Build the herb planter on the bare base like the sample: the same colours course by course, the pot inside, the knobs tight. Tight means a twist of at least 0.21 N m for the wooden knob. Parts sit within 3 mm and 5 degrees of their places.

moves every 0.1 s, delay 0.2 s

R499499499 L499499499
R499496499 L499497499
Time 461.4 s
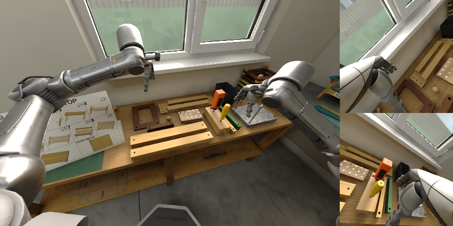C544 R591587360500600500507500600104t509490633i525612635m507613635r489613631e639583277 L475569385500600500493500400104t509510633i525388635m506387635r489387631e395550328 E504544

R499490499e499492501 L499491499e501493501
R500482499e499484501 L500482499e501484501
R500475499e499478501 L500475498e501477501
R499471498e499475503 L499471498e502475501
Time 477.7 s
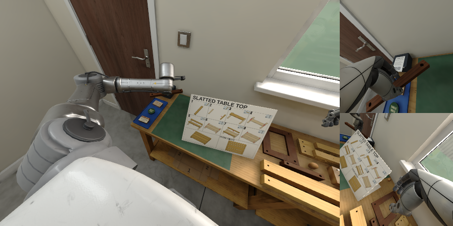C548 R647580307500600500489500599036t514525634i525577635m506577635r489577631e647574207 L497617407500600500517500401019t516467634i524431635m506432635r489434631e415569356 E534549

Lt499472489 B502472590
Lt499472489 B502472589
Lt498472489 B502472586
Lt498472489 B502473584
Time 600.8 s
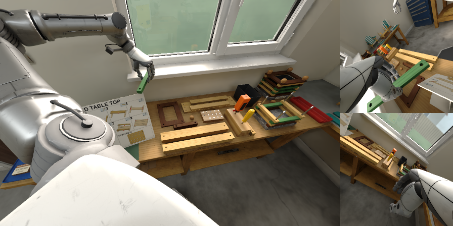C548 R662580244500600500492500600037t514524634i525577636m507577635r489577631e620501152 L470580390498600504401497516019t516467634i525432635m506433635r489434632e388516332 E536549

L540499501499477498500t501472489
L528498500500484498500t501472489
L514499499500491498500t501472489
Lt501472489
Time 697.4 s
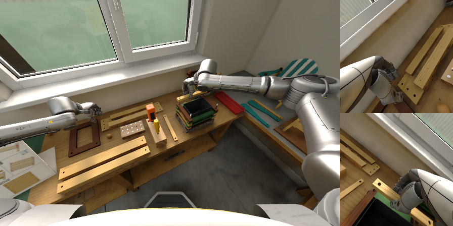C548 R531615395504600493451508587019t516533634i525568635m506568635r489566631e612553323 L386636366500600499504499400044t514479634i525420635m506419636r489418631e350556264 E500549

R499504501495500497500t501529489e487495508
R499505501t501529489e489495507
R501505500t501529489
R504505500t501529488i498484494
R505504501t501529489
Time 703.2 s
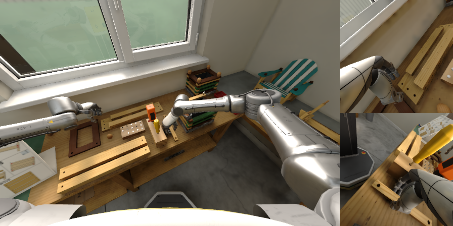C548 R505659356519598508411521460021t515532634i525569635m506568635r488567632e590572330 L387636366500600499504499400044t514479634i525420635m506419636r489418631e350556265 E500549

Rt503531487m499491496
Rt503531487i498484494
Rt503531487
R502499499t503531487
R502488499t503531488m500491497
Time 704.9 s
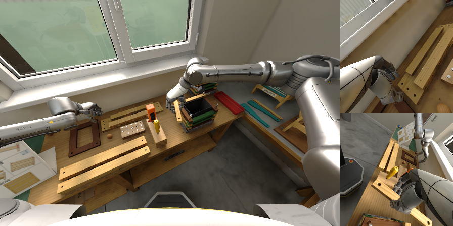C548 R514605359517598503402518491019t516533634i525569635m506568635r489566632e608539325 L387636366501600499504499400044t514479634i525420635m506419636r489418631e350556264 E500549

R531496509499533502500t502530488
R531502509499533501500t502530489i498484495r500493497e524498482
R530504508499532500500t502530489e520499484
R531507508499532499500t502529488e517503486
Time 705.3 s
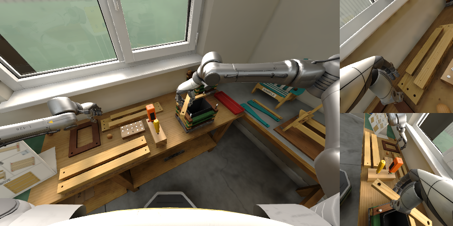C548 R526603363514599494408515536019t516533634i525569635m506568635r488566632e620537317 L386636366500600499504499400044t514479634i525420635m506419636r489418631e350556264 E500549

R531509508499532498500t502529489r500494498e514505488
R530512508499531498500t502528490i498485495m500492497
R527512507498529498500t502528490
R522510505498523498500t502527490
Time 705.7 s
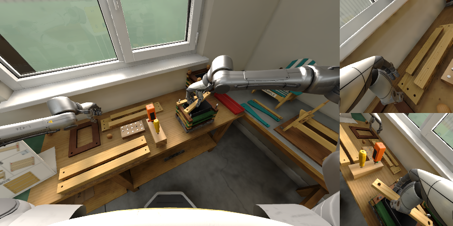C548 R536605366512598487429518568019t516533634i525569635m506568635r488566632e625537313 L386635366500600499504499400044t514479634i525420635m506419636r489418631e350555265 E500549

R515507503499516498500t501527490
R508503502500509498500t501527490i498486495
R503501500t501527490
Rt501527490
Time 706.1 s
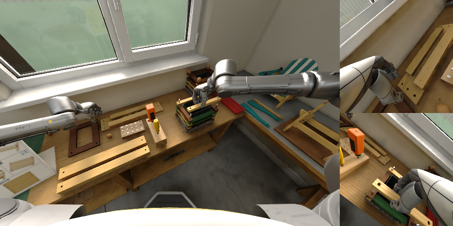C548 R544609368509598481453521586019t516533634i525569635m507568635r488566632e628539310 L386635366500600499504499400044t514479634i525420635m506419636r489418631e350555264 E500549

Rt501528490i499485495
R501500498501499500500t501528490
R503503493502498501500t501528490
R505506489503497502500t501528490
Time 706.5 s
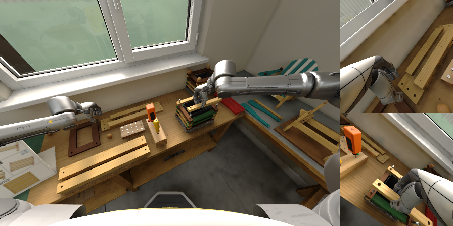C548 R544609368510598482454521586019t516533634i525569635m507568635r488566632e628539311 L386635366500600499504499400044t514479634i525420635m506419636r489418631e350556264 E500549

R504508490502497502500t501528490
R503508494501498501500t501527490i498486495
R501509497t501527490
R500507499t501527490
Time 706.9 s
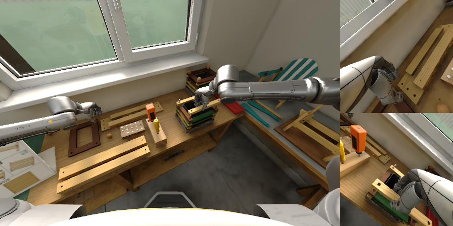C548 R545612365509598485450518585019t516533634i525569635m507568635r488566632e630541308 L386635366500600499504499400044t514479634i525420635m506419636r489418631e350556265 E500549

R500504499t501527490
Rt501528490i498485495
Rt501528490
R501499499t501528490
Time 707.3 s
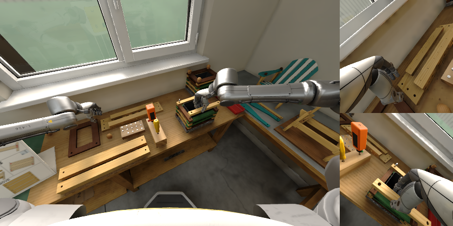C548 R545615365509598485450518585019t516533634i525569635m507568635r488566632e631543308 L386635366500600499504499400044t514479634i525420635m506419636r489418631e350556264 E500549

Rt501528490i499485495
Rt501528490
R500502500498500499500t500527490
R499504502496500498500t500527490
R499506502t500527490i498486495
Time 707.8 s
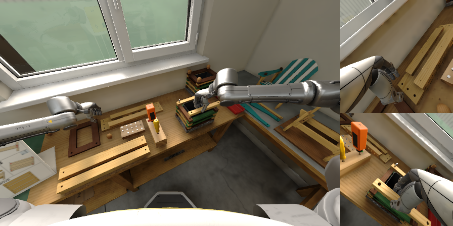C548 R545615365509598485450518585019t516533634i525569635m507568635r488566632e631543308 L386635366500600499504499400044t514479634i525420635m506419636r489418631e350556264 E500549

R500506500t500527490
R503505500t500527490m500493497
R504504501t500528489r501495498
R503508499502500501500t500528489
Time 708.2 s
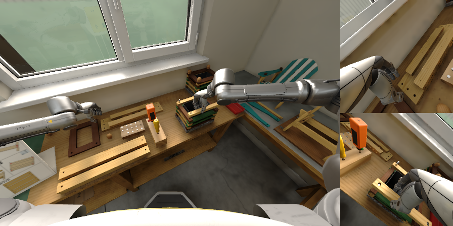C548 R545617366510598481450522584019t516533634i524568635m507568635r488565631e629544310 L386635366500600499504499400044t514479634i525420635m506419636r489418631e350556265 E500549

R502513497504500502500t500522493i499489497m500495498r500496498
R501511497504500502500t500507498i500496499m500498499r500499500
R501505498t500499500i499500500m499500500r499500500
Ri500501500m500501500r500501500
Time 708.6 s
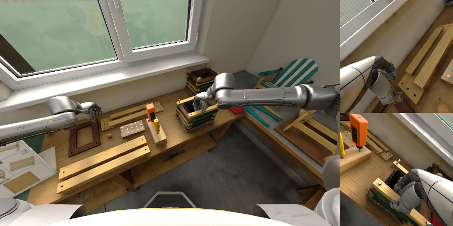C548 R545621365508598485450517585020t516532634i524569635m507568635r489566631e630548308 L386635366500600499504499400044t514479634i525420635m506419636r489418631e350556265 E500549

Rt500501500i500502500
Rt500501500m500502500r500502500
Rt500498499i500505500m500504500r500503500
Rt500497499i500507500m500506500r500504500
Ri500507501
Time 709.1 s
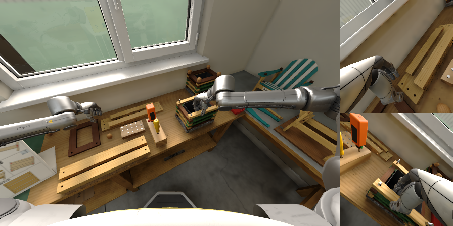C548 R545621365508599486450517585023t515530635i524569635m507569635r488567631e630548308 L386635366500600499504499400044t514479634i525420635m506419636r489418631e350556265 E500549

Ri500507501m500505501
Rm500504501
R500499499i500506501 L500498498
R501489499i500499500 L496491493500498500500
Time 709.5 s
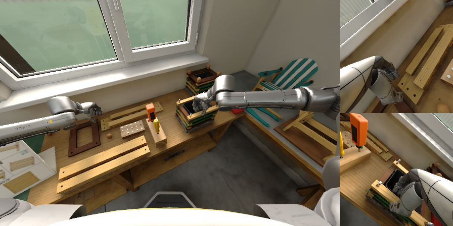C548 R545621365508599486450517585031t515527633i524574635m507573635r488571631e630548308 L386635366500600499504499400044t514479634i525420635m506419636r489418631e350556265 E500549

R504478500500498500500t499496500i500501500m500508501r500506500e502482500 L491481487500497500500
R516470506501493502500t499493500i501504500m500507500r500511500 L484470480500495501500
R529469514502489503500t499493501i501506501m500506500r500511500 L480463474500493501500
R540473520502485504500 L478460472500492500500
